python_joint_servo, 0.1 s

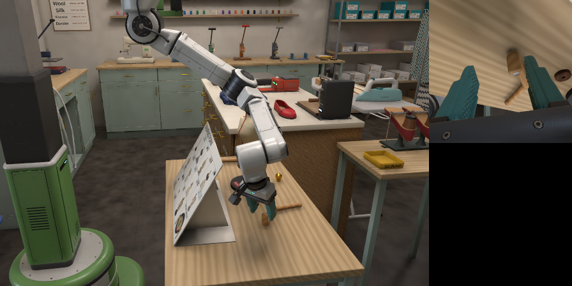R joints 8 59 102 75 -47 -87 -136, 660 -328 89, 26 23 -94, -66 75 0, 57. Torso joints 569. Base. Camera 388 -1193 654, 13 93 -35, 99 -14 -1
arm.servo_j([0.133, 1.029, 1.784, 1.317, -0.812, -1.510, -2.365])
arm.gripper.move(0.057)
torso.move(0.569)
base.move(0.000, 0.000, 0.000)

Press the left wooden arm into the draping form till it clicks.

arm.servo_j([0.166, 1.004, 1.750, 1.280, -0.815, -1.566, -2.483])
